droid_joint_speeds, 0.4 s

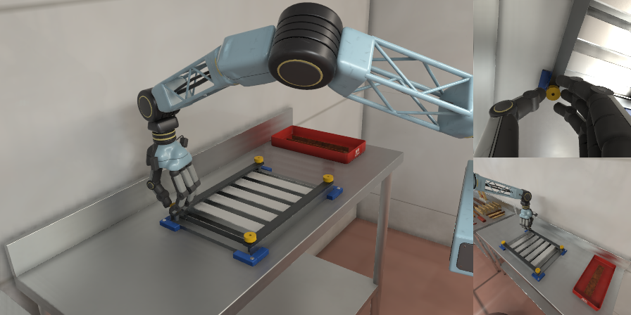R joints -35 62 -49 74 47 67 160, 858 133 69, -4 0 -100, -100 -4 4, 27, tips 0 -23 175, 30 15 175, 0 27 179, -30 15 175. Torso joints 469. Camera 168 1003 665, 45 -80 -40, -88 -47 -5

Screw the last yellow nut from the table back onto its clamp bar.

[0.09, -0.12, 0.27, 0.02, -0.31, -0.16, -1.50, 0.73, 0.000, -0.027, 0.002, 0.000, 0.026, 0.006, 0.000, 0.011, -0.002, 0.000, 0.027, 0.006, -0.001]
